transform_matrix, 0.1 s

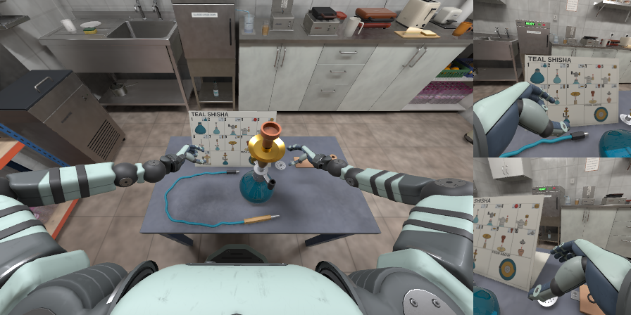R 562 -252 849, 13 78 -62, 99 -8 11, 74, tips 13 -4 104, 18 82 105, 3 83 105, -11 83 102. L 498 138 939, 19 -76 -61, -97 -25 1, 28, tips 12 -11 104, 12 -67 106, 5 -37 62, -8 -34 55. Base. Head 0 55. Camera 126 0 1459, 57 0 -82, 0 -100 0
right matrix: -0.039 0.991 0.132 0.562 0.624 -0.079 0.777 -0.252 0.780 0.113 -0.615 0.849; gripper: 0.074; thumb: 0.013 -0.004 0.104; index: 0.018 0.082 0.105; middle: 0.003 0.083 0.105; ring: -0.011 0.083 0.102
left matrix: 0.165 -0.967 0.194 0.498 -0.592 -0.254 -0.764 0.138 0.788 0.011 -0.615 0.939; gripper: 0.028; thumb: 0.012 -0.011 0.104; index: 0.012 -0.067 0.106; middle: 0.005 -0.037 0.062; ring: -0.008 -0.034 0.055
base: 0.000 0.000 0.000
head: 0.003 0.959

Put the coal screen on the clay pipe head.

right matrix: 0.086 0.976 0.199 0.567 0.576 -0.212 0.789 -0.268 0.813 0.047 -0.581 0.807; index: 0.018 0.082 0.106; ring: -0.010 0.083 0.102
left matrix: 0.165 -0.967 0.194 0.498 -0.592 -0.254 -0.765 0.138 0.789 0.012 -0.614 0.939; index: 0.012 -0.068 0.106; ring: -0.008 -0.034 0.056
